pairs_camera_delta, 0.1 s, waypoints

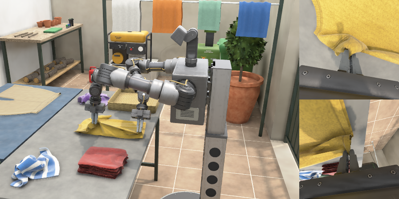R -62 181 1874, -12 95 -28, 98 8 -15, 5. L -327 131 1902, -10 91 40, 98 17 -13, 5. Base. Camera 923, 1 -93 -37

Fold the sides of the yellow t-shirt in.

R: position x=+2 y=-3 z=+7 rotation rx=-1.6 ry=-0.1 rz=+0.2 grip=+2 | L: position x=+3 y=-3 z=+13 rotation rx=-0.8 ry=-0.3 rz=+0.8 grip=-1 | base forward=+0 left=+0 turn_left=+0.0
